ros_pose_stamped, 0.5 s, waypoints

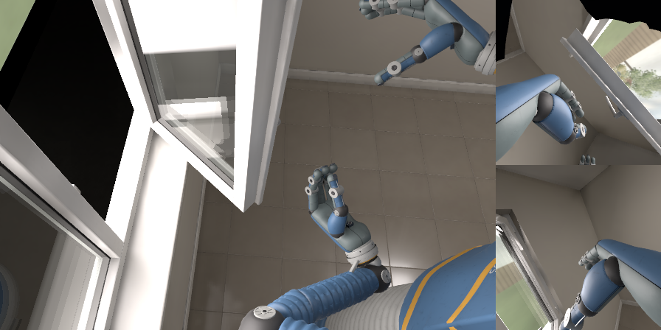R 671 -97 1664, 59 64 -49, 80 -53 27, 154, tips 26 -17 196, 37 167 199, 7 168 200, -22 168 194. L 557 94 1367, 54 -21 81, -82 5 56, 20, tips 27 -52 198, 37 -98 200, 7 -98 199, -22 -99 194. Camera 393 571 2264, 33 -34 -88, -66 -75 4
right_pose: {position: {x: 0.6709, y: -0.0966, z: 1.6641}, orientation: {x: -0.726, y: -0.466, z: -0.490, w: 0.126}}
right_gripper: {position: 0.1536}
right_thumb: {thumb_x: 0.0263, thumb_y: -0.0173, thumb_z: 0.1964}
right_index: {index_x: 0.0371, index_y: 0.1670, index_z: 0.1985}
right_middle: {middle_x: 0.0070, middle_y: 0.1678, middle_z: 0.1996}
right_ring: {ring_x: -0.0221, ring_y: 0.1684, ring_z: 0.1937}
left_pose: {position: {x: 0.5568, y: 0.0940, z: 1.3665}, orientation: {x: 0.273, y: 0.138, z: 0.632, w: 0.712}}
left_gripper: {position: 0.0204}
left_thumb: {thumb_x: 0.0266, thumb_y: -0.0517, thumb_z: 0.1979}
left_index: {index_x: 0.0368, index_y: -0.0976, index_z: 0.1999}
left_middle: {middle_x: 0.0073, middle_y: -0.0982, middle_z: 0.1993}
left_ring: {ring_x: -0.0218, ring_y: -0.0987, ring_z: 0.1937}

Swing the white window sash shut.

right_pose: {position: {x: 0.6717, y: -0.0972, z: 1.6638}, orientation: {x: -0.725, y: -0.466, z: -0.491, w: 0.126}}
left_pose: {position: {x: 0.6514, y: 0.0659, z: 1.3826}, orientation: {x: 0.054, y: 0.374, z: 0.553, w: 0.742}}
left_gripper: {position: 0.0202}
left_thumb: {thumb_x: 0.0264, thumb_y: -0.0520, thumb_z: 0.1985}
left_index: {index_x: 0.0368, index_y: -0.0978, index_z: 0.2000}
left_middle: {middle_x: 0.0073, middle_y: -0.0980, middle_z: 0.2002}
left_ring: {ring_x: -0.0218, ring_y: -0.0992, ring_z: 0.1937}
